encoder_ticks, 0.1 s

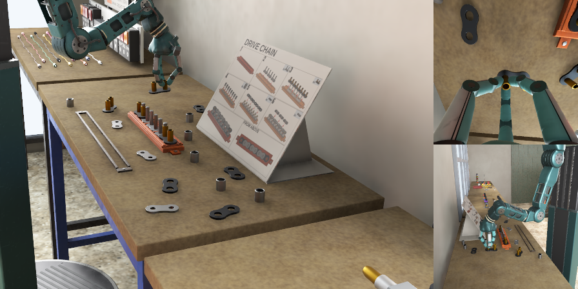R joints 10 12 103 -26 -83 -140, 482 -116 79, 3 1 -100, -59 81 -1, 10, tips 0 -14 151, 12 7 152, -10 6 152. Torso joints 743. Base. Camera -909 -1297 551, 77 53 -35, 58 -81 4
2160,2187,3215,1751,1103,459,10,0,-14,151,12,7,152,-10,6,152,743,0,0,2048

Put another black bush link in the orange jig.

2205,2160,3267,1703,1040,524,0,0,1,144,-9,-5,138,9,-5,138,743,0,0,2048
